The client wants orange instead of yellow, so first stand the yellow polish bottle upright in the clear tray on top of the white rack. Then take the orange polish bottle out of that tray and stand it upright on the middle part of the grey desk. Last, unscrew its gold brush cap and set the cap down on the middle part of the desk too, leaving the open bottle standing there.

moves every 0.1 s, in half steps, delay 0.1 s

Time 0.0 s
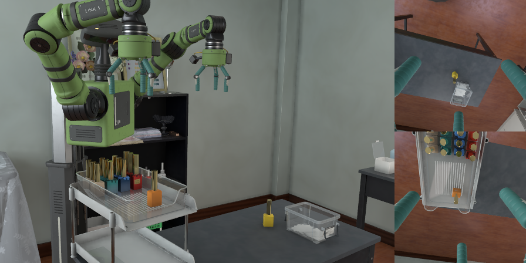C510 R461520503500600501520499598102e396483523 L514524605500600500520500598102e475483660

hold
R501500502501502497500
R508502510504506492500
R517502524511514483500
R530500542519524472500e472524482
R540496564529534464500e463536473
R547486583540540458500e457546469
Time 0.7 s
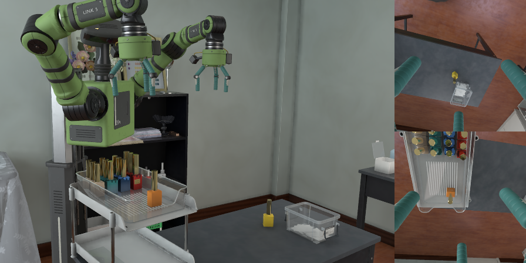C510 R463521506508600505527493596102e394484522 L514524605500600500520500598102e475483660

R548474597550544456500e454550468
R543462606558542460500e457554469
R532454605560538465500e464554471
R522452594556530473500e471550474
R512458574546522481500e480540480
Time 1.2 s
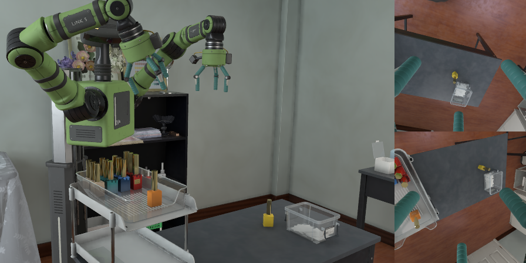C510 R473515526541586530545452575102e385494515 L514524605500600500520500598102e475483660

R507470549532512488500e488528485
R503484526e495516491
hold
R501498502502500499500
R500500500
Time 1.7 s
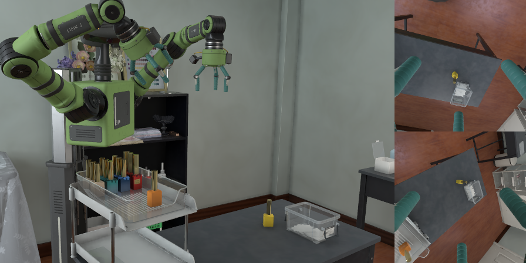C510 R474509536552574543547434558102e383500513 L514524605500600500520500598102e475483660

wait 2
R500502500 L500498500
Re499498496 L500492500e500492500
R500502500e496496495 L500484500e500484500
Re495492491 L500474500e500472500
Re494490489 L500466500e500466500
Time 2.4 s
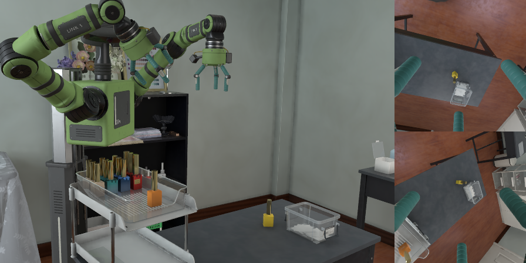C510 R475509536552574543547433558102e383500512 L514523605500600500520500598102e475482660

Re493486488 L500458500e500458500
Re493486486 L500454500e500452500
Re493484486 L500452500e500450500
Re493484486 L500452500e500448500
Re494482489 L500452500e500452500
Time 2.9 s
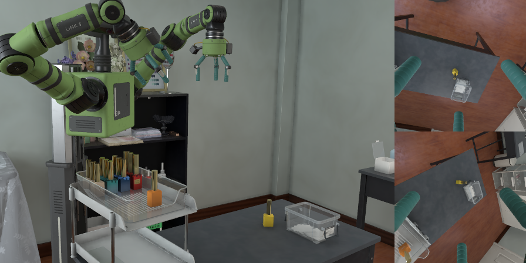C510 R474510536552574543547433558102e381497510 L514515605500600500520500598102e475474660

R500500500e493482492 L500456500e500454500
Re493482494 L500462500e500462500
R500498500e494484496 L500470500e500470500
Re497488497 L500480500e500480500
hold
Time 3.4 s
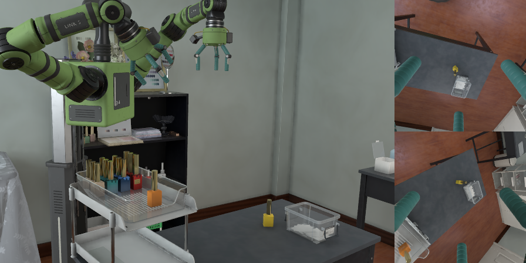C510 R474510536552574543547433558102e380493508 L514506605500600500520500598102e475465660

hold
hold
R500502500
R504510494506504500500
R511522490512510498500
R518538480520518497497
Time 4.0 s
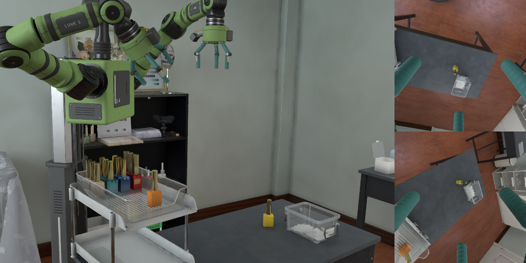C510 R475510536552574543547433557102e379493508 L514504605500600500520500598102e475463660

R526552473528524494495
R531562467531526493500
R533566467533528492500
R533566467533530492500
R533568467536530493497
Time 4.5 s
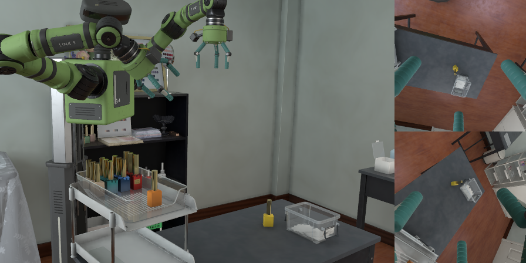C510 R480520530562563547552422536097e376498507 L514504605500600500520500598102e475463660

R533566467536530493500
R534566466536530493500
R539558473534530494500e507536489
R546552485529530498494e516536486
R562542505514524508500
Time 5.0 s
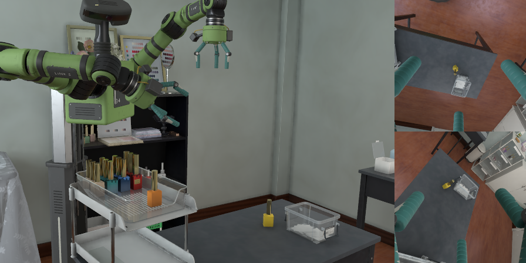C510 R487534523575547546552414502094e375503507 L514504605500600500520500598102e475463660

R573536524497520522496
R583526542488514530500
R586516547484514531500
R589510544485516529497e639626477
R594506542483522530500e671636497
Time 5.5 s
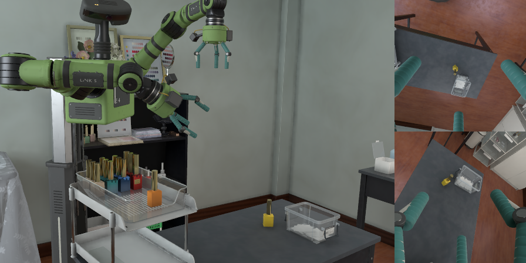C510 R502542529573557538563422495084e390510501 L514504605500600500520500598102e475463661

R602506546482522532496
R609504558479522535500
R611506566480520537497
R608508569478518540500
R603514567478516540497
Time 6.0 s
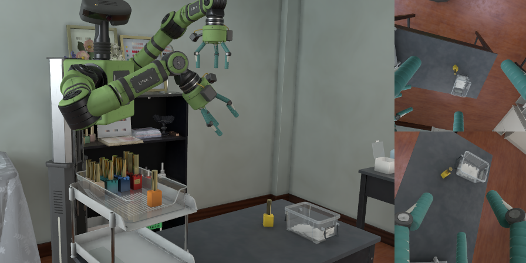C510 R523544539561577521579439493074e430532505 L514504604500600500520500598102e475463660

R597526560480516537500
R590542552480514533500
R582568544484514527500
R575592536487512522500
R563614528489510517500
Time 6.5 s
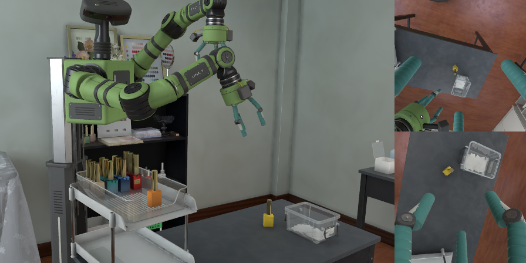C510 R543550552539592504592461490071e461527527 L514504605500600500520500598102e475463660

R549626518491508512495
R534634511494504507500
R522638507497502503494e505550530
R515636505e497550520
R510628503
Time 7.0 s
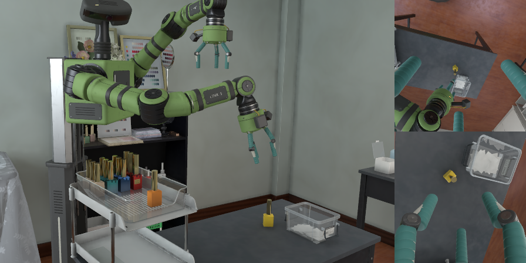C510 R553575557530595497594469487062e469533540 L514504605500600500520500598102e475463660

R505604502499498498500
R503576501
R502542499
hold
hold
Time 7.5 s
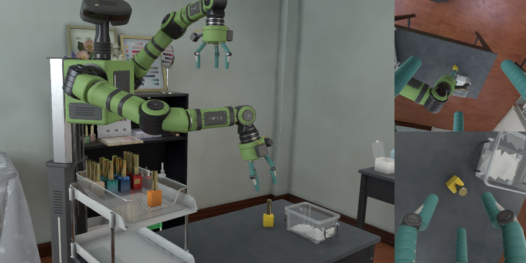C510 R554595557531595496594469488062e469541544 L514504605500600500520500598102e475463660

hold
R500502500500500500491
R502514499
R506528500501500502483
R510546498
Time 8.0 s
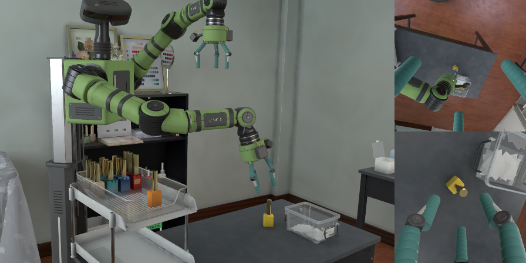C510 R555596557531595496594469488053e469541544 L514504605500600500520500598102e475463660

R515556499
R516558498
R516552498
R515540499
R510528498500500500497
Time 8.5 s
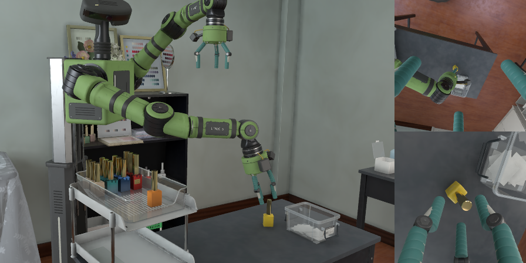C510 R557607557530595497595470488045e471543552 L514504605500600500520500598102e475463660

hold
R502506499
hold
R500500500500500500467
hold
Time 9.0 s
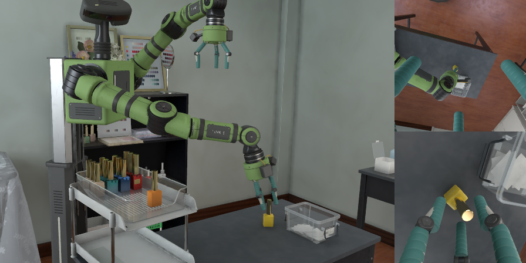C510 R558611557530595497595470488042e473543556 L514504605500600500520500598102e475463660

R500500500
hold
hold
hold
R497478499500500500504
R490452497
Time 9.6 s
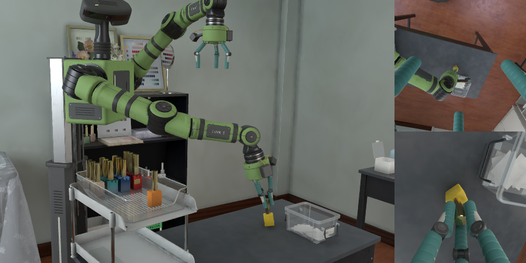C510 R558611557530595497595470488015e473543556 L514504605500600500520500598102e475463660

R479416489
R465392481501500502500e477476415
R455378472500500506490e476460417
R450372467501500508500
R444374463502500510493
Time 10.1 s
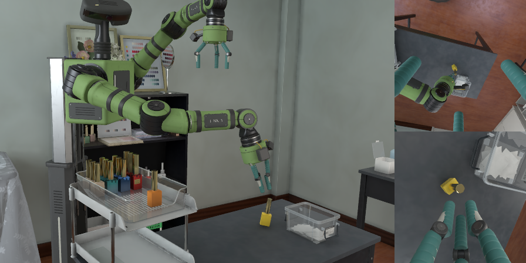C510 R554594554530595497595470488016e469540543 L514504605500600500520500598102e475463660

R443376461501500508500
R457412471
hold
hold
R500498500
